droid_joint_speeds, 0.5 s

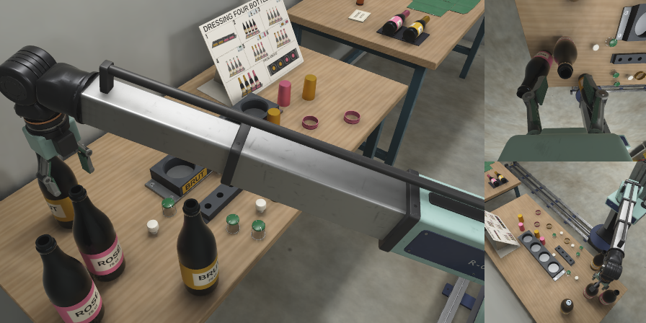R joints -23 104 240 214 0 -104 23, 865 353 326, 0 0 -100, 0 -100 0, 64. Torso joints 589. Camera 263 581 911, 44 -56 -70, -78 -62 0

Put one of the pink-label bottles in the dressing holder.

[0.00, -0.11, -0.012, -0.011, 0.00, 0.11, 0.00, 0.33, 0.000]
